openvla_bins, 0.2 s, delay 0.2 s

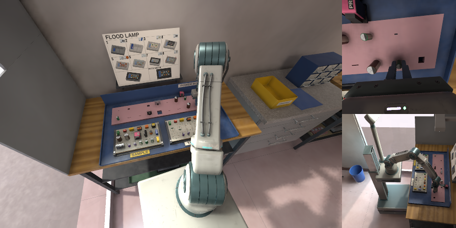R 188 -73 944, 0 63 77, 97 -17 14, 14. Base. Head -18 51. Camera 1530, 0 -63 -78

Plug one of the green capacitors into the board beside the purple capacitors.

122 135 100 128 152 158 0 128 128 128 128 128
